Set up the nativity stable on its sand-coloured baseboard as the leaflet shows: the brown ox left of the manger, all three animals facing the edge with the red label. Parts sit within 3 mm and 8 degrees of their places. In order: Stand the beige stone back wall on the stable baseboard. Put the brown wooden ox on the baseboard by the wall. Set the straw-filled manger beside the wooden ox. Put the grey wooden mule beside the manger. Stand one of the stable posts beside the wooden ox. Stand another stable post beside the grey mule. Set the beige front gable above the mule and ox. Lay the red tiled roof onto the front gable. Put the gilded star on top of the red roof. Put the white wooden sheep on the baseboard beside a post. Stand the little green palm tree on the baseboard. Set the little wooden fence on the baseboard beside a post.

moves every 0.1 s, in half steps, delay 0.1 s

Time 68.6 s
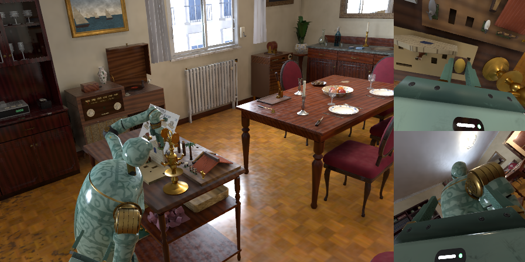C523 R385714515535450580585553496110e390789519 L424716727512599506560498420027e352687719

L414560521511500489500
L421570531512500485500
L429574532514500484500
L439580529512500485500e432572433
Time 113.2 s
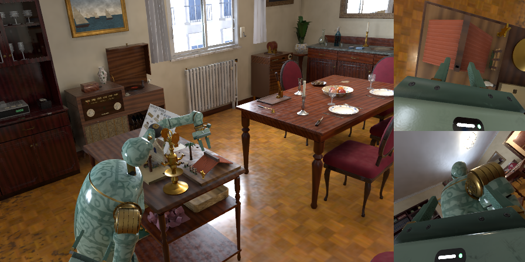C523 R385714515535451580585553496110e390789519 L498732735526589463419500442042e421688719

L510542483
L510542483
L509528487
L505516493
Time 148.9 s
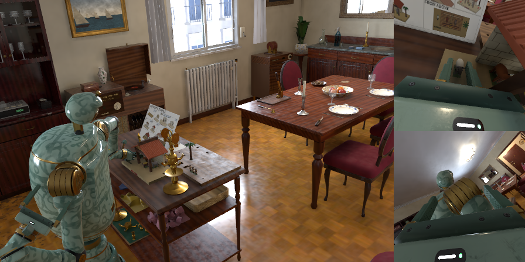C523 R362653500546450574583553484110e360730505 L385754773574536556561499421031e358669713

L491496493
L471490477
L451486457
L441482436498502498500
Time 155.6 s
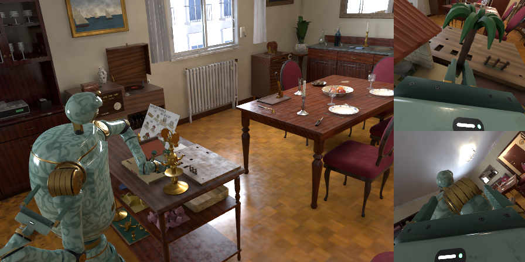C523 R362653499546450574583553484110e361730506 L438743713556531577580506440015e374674710

L456524483487484495500
L493518513494492497500
L506512519
L505504512
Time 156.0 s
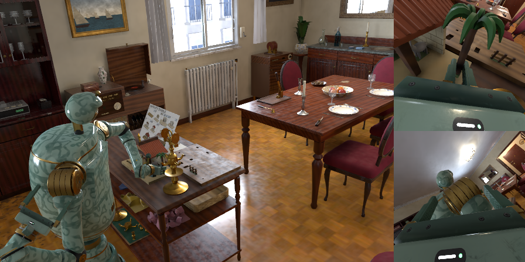C523 R362653499546450574583553484110e361730506 L431747711550535579585498447015e373677709

L502500504
L500500502
hold
hold
hold
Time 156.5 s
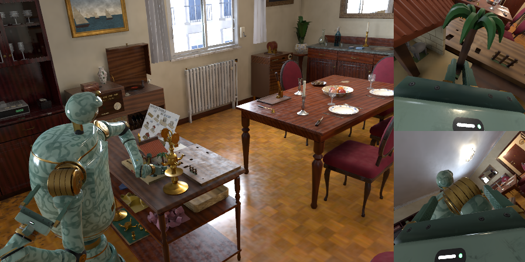C523 R362653499546450574583553484110e361730506 L431748712550535579585498447015e373677709

L500500500
L500504500500498500500
L500508500
L498510500
L498510498
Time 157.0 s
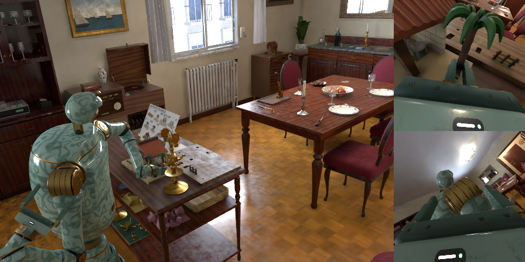C523 R362653499546450574583553484110e361730506 L431749712549535580585498448015e373677709

L500510498
L500510500
L500510500
L500510500
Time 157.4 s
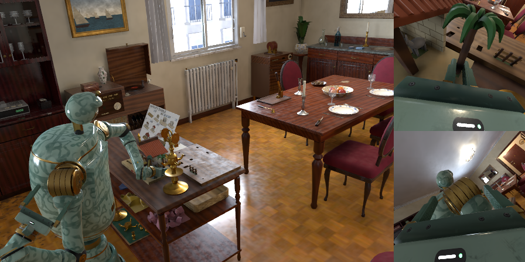C523 R362653499546450574583553484110e361730506 L431752712549535580585498448015e374679708

L498510500
L498506500
L500502500
hold
hold
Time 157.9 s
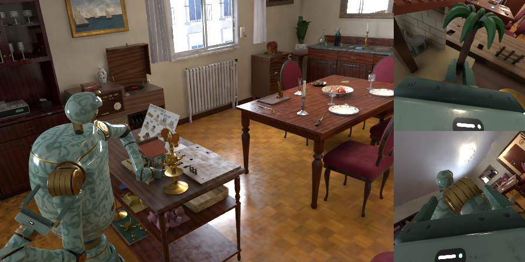C523 R362653499546450574583553484110e361730506 L431753712549535580585498448015e374680708

L500502500500500500513
hold
hold
hold
L493496489
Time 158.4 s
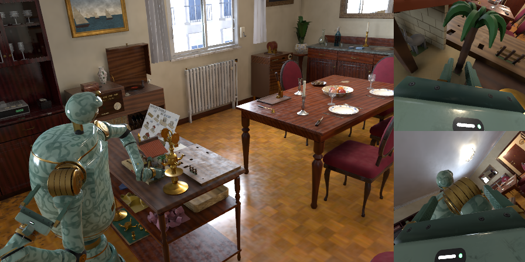C523 R362653500546450574583553484110e361730506 L431753712549535580585498448028e374680708

L480490466
L470482447500504502500
L466478441499514506500
L472474447497522508500
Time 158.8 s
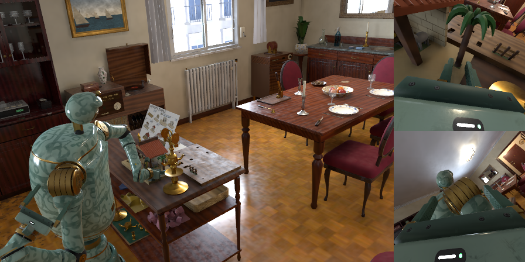C523 R362653499546450574583553484110e361730506 L426751704551536578584499446028e372681708

L481466456495530511500
L488458467493534509500
L493454475491534507500
L498454482489534507506
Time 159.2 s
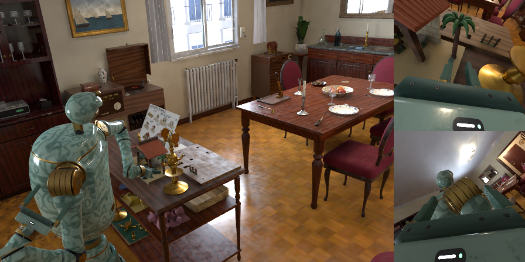C523 R362653499546450574583553484110e361730506 L423744696563542566572502430028e368674711

L505454489488534505500
L510454495486536503500
L510456501486536503500
L513456505486536503500e433414491
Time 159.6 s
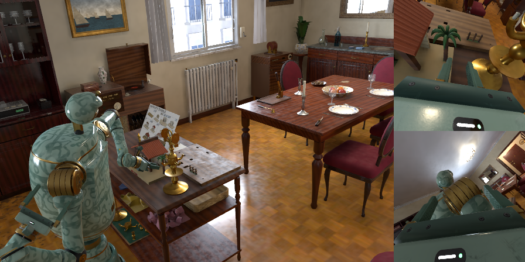C523 R362653500546450574583553484110e361730506 L423734693575550544552497414034e357656714

L515458506486536503500
L517460510487536505500
L520464516489536507500
L524468520489536507500
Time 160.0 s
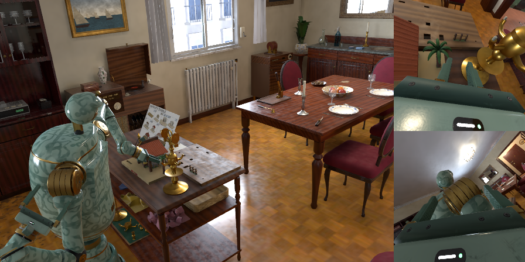C523 R362653499546450574583553484110e361730506 L427725694581555518528490404034e345639712

L529474523491536507500
L533482529495536509500
L535488530499534512500
L539494530501534514500
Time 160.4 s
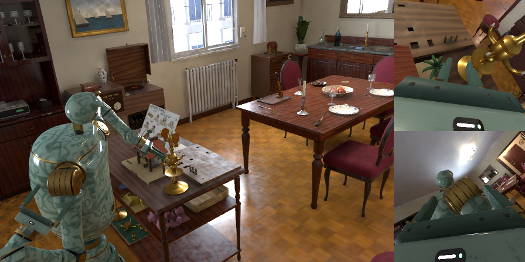C523 R362653499546450574583553484110e361730506 L434719700579561490499485401034e337638710

L545498523505534513500
L548502517507532513500
L552510513511530513500
L553514510513530513500
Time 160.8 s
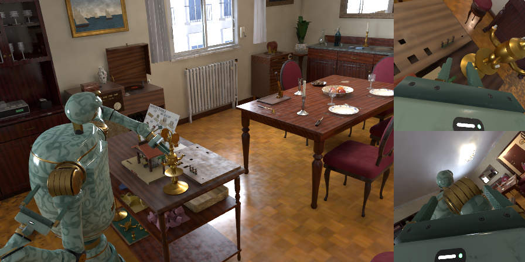C523 R362653500546450574583553484110e361730506 L444719705567569475475489404034e344648713

L553518510517528512500
L551520511517528512500
L549522511519528512500
L549524511519526512500
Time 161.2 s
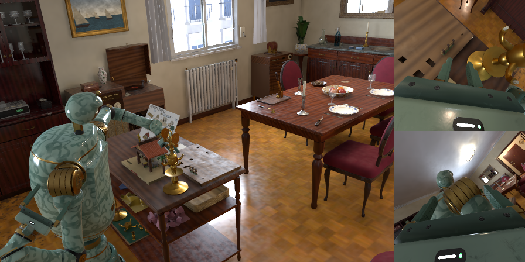C523 R362653500546450574583553484110e361730506 L454722707556577470458496410034e357653714

L549526509517526512500
L547528509517528512500
L545528511515528512500
L541532510511530513500
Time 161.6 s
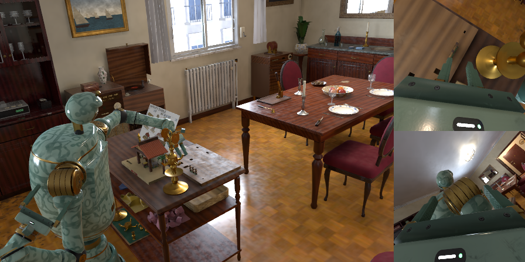C523 R362653500546450574583553484110e361730506 L466729709540587471437503422034e378661712

L535540506509532513500
L525540505507526513500
L512534503503516510500
L504526502502508504500
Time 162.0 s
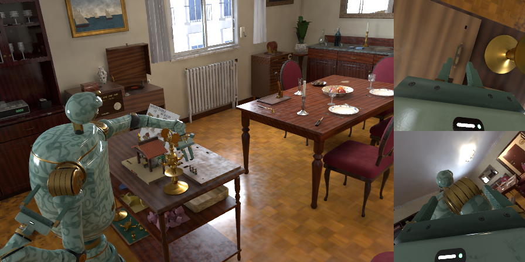C523 R363653500546450574583553484110e361730506 L473737710525591468422500437034e394666705

L500518500502504500500
L500510500
L500504500
hold
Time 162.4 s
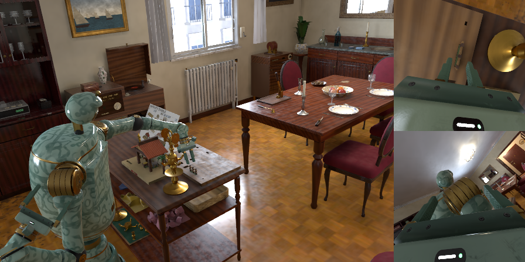C523 R362653500546450574583553484110e361730506 L473741710524592468420500439034e396668704

hold
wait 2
L507528487498500498500
L514556478
L514552480498500498500
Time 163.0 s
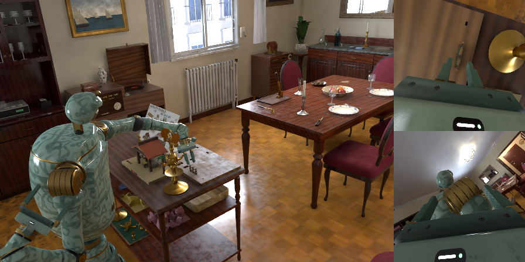C523 R362653499546450574583553484110e361730506 L474746708524591467420499439034e398671702

L511534487
L505518493
hold
L500502500
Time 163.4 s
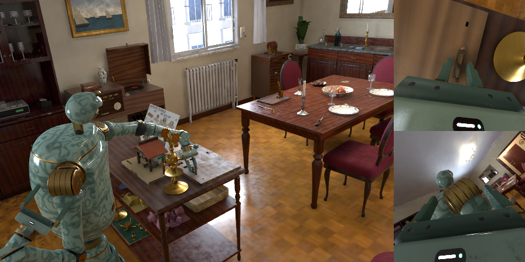C523 R362653500546450574583553484110e361730506 L476752706525591466421499439034e401674699

L498500500500500500466
hold
L500498500
hold
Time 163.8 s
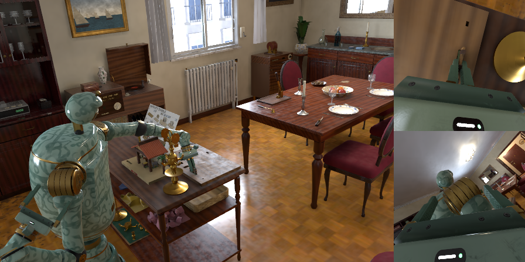C523 R362653500546450574583553484110e361730506 L476753706525591467421499439007e401674699

L500496500
L498476500
L498452500
L492432503
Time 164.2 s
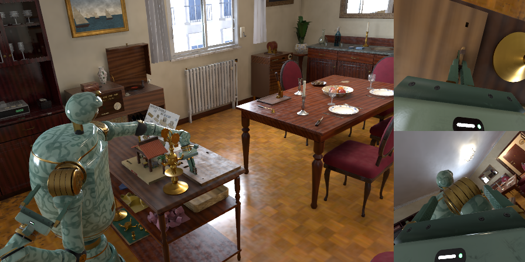C523 R363653500546450574583553484110e361730506 L476751706525591467421500439007e400673700

L483422508
L462420516496500504500
L440424524495500507500
L425430530493500509500
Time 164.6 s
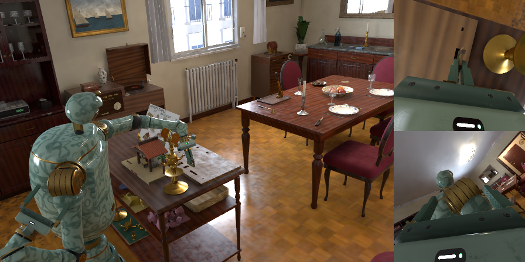C523 R362653499546450574583553484110e361730506 L470733709524591466421498439007e388662708

L419436535491500511500
L417440537489500511500
L417442537489502513500
L415442537489502513500
